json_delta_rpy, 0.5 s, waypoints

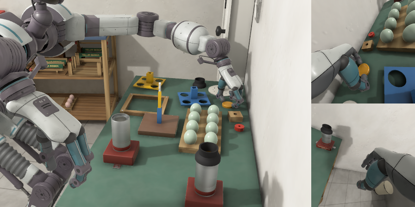R 535 -660 234, 0 0 -100, 94 -34 0, 56, tips 21 20 153, 30 96 155, 6 96 155. L 901 165 7, 0 0 -100, -71 71 0, 27, tips 24 -25 134, 25 -88 135, 9 -55 92. Camera 812 -1173 660, -15 88 -45, 98 18 1

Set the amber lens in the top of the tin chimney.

{"right": {"position": {"x": 0.0, "y": 0.2, "z": 0.0}, "thumb": {"thumb_x": 0.0, "thumb_y": 0.1, "thumb_z": 0.0}, "middle": {"middle_x": 0.0, "middle_y": 0.5, "middle_z": -0.1}}, "left": {"grip": 0.10, "thumb": {"thumb_x": 0.0, "thumb_y": -7.0, "thumb_z": -2.2}, "index": {"index_x": 1.0, "index_y": 6.9, "index_z": -0.8}, "middle": {"middle_x": 0.0, "middle_y": 0.3, "middle_z": -8.2}}}
